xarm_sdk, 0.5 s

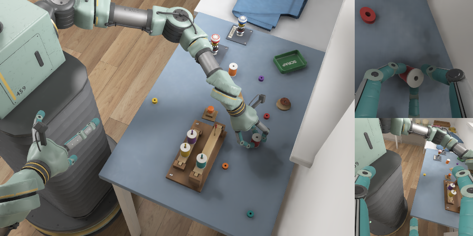R 355 -88 346, -32 84 -45, 91 14 -39, 142, tips 0 -82 147, 71 41 147, -71 41 147. L 716 341 37, 56 10 -82, 81 14 57, 32, tips 0 23 146, 21 -12 147, -22 -12 147. Camera 844 -335 1184, -29 44 -85, 83 56 0
right.set_servo_cartesian([355.1, -88.2, 346.1, -139.1, -53.8, 63.7])
right.set_gripper_position(850)
right.move_thumb(0.0, -81.8, 146.7)
right.move_index(70.7, 40.8, 146.7)
right.move_middle(-70.7, 40.8, 146.7)
left.set_servo_cartesian([715.6, 341.5, 37.1, 145.3, 0.0, 99.8])
left.set_gripper_position(194)
left.move_thumb(0.0, 23.3, 146.4)
left.move_index(21.4, -11.9, 146.8)
left.move_middle(-21.6, -12.2, 146.8)

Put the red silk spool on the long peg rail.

right.set_servo_cartesian([354.8, -88.2, 346.3, -139.2, -53.9, 63.8])
left.set_servo_cartesian([714.7, 341.4, 54.6, 145.2, 0.0, 99.8])
left.set_gripper_position(78)
left.move_thumb(0.0, 15.9, 143.8)
left.move_index(11.0, -7.1, 142.0)
left.move_middle(-11.2, -6.3, 142.0)
